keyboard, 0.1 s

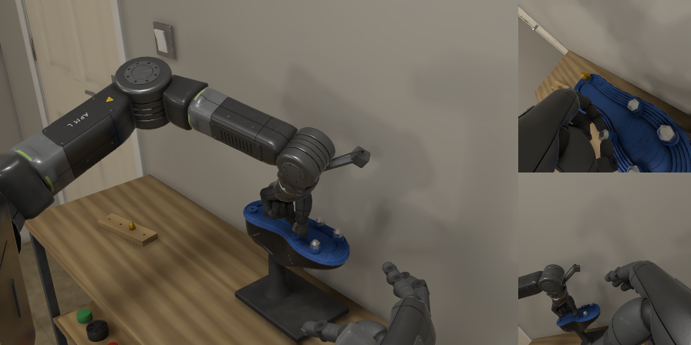R 83 429 560, -44 22 87, 84 -25 48, 96, tips 15 -12 123, 21 106 124, 4 106 125, -13 107 122, -28 104 102. L 34 572 954, 0 100 0, 30 0 -95, 4, tips 18 -33 106, 18 -59 108, 7 -45 63, -10 -43 56, -22 -42 51. Base. Camera 785, -2 43 90, 100 6 0

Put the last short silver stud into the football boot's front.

L> f1 x4
